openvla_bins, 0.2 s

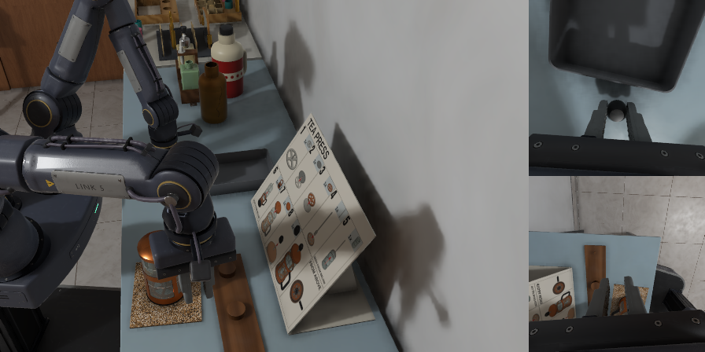R -100 174 759, -2 78 63, -94 20 -27, 20. L -259 14 1384, -1 78 63, 33 60 -73, 25. Base. Camera 912, 1 -78 -63

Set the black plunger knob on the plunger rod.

128 128 128 128 128 128 47 124 127 97 128 112 115 1 128 128 128
